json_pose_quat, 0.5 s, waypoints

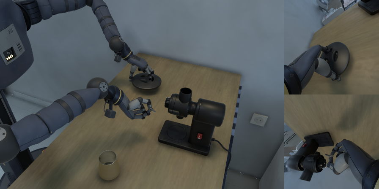R 668 -55 153, 91 40 -6, -10 6 -99, 0, tips 19 35 106, 19 56 108, 7 45 63, -10 43 56, -22 42 51. L 570 277 48, 8 1 -100, -99 -9 -8, 88, tips 15 8 124, 24 -95 125, 6 -97 126, -10 -42 56, -22 -42 51. Base. Camera 730 -697 717, -12 78 -61, 99 17 1
{"right": {"position": [0.668, -0.055, 0.153], "rotation": [0.590, -0.590, 0.429, -0.347], "gripper": 0.000, "thumb": [0.019, 0.035, 0.106], "index": [0.019, 0.056, 0.108], "middle": [0.007, 0.045, 0.063], "ring": [-0.010, 0.043, 0.056], "little": [-0.022, 0.042, 0.051]}, "left": {"position": [0.570, 0.277, 0.048], "rotation": [0.030, -0.739, 0.672, -0.028], "gripper": 0.088, "thumb": [0.015, 0.008, 0.124], "index": [0.024, -0.095, 0.125], "middle": [0.006, -0.097, 0.126], "ring": [-0.010, -0.042, 0.056], "little": [-0.022, -0.042, 0.051]}, "base": [0.000, 0.000, 0.000]}

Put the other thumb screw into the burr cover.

{"right": {"position": [0.706, -0.060, 0.161], "rotation": [0.629, -0.612, 0.319, -0.358], "thumb": [0.019, 0.039, 0.104], "index": [0.020, 0.051, 0.105], "ring": [-0.010, 0.042, 0.057], "little": [-0.021, 0.041, 0.051]}, "left": {"gripper": 0.073, "thumb": [0.015, -0.013, 0.127], "index": [0.024, -0.083, 0.126], "middle": [0.003, -0.088, 0.126], "ring": [-0.011, -0.042, 0.056], "little": [-0.021, -0.041, 0.052]}}
